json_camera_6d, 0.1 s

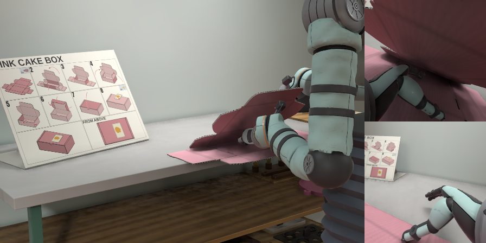R 211 -5 1698, -57 80 -19, -58 -22 79, 81, tips 19 -14 100, 18 89 104, 4 90 105. L 223 52 1566, 50 23 83, 86 -2 -51, 81, tips 12 11 103, 18 -89 104, 4 -90 105. Base. Camera 385, -2 -98 -20
{"right": {"position": [0.211, -0.005, 1.698], "rotation": [-0.586, -0.558, -0.588, -0.578, -0.220, 0.785], "gripper": 0.081, "thumb": [0.019, -0.014, 0.100], "index": [0.018, 0.089, 0.104], "middle": [0.004, 0.090, 0.105]}, "left": {"position": [0.223, 0.052, 1.566], "rotation": [0.099, -0.974, 0.205, 0.858, -0.021, -0.513], "gripper": 0.081, "thumb": [0.012, 0.011, 0.103], "index": [0.018, -0.089, 0.104], "middle": [0.004, -0.090, 0.105]}, "base": [0.000, 0.000, 0.000]}

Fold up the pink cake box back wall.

{"right": {"position": [0.209, -0.001, 1.700], "rotation": [-0.585, -0.550, -0.596, -0.576, -0.236, 0.783], "gripper": 0.075, "thumb": [0.015, -0.006, 0.103], "index": [0.018, 0.089, 0.104], "middle": [0.003, 0.089, 0.105]}, "left": {"position": [0.225, 0.061, 1.567], "rotation": [0.066, -0.969, 0.240, 0.851, -0.070, -0.520], "gripper": 0.072, "thumb": [0.012, 0.011, 0.103], "index": [0.018, -0.089, 0.104], "middle": [-0.011, -0.078, 0.106]}, "base": [0.000, 0.000, 0.000]}
